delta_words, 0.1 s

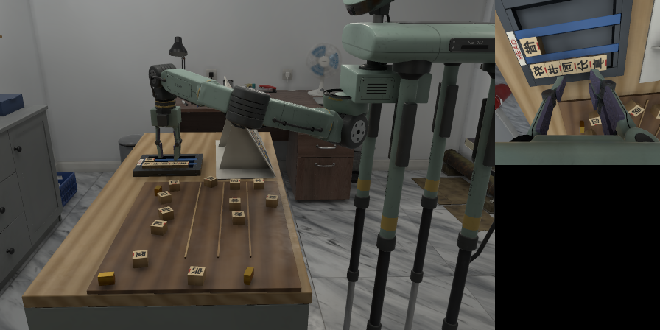R -254 432 1268, 0 100 1, 100 0 -9, 42. Base. Camera 508, 0 35 94, 100 0 0

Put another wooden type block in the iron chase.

R right 10 near 7 ccw 10 B500500500
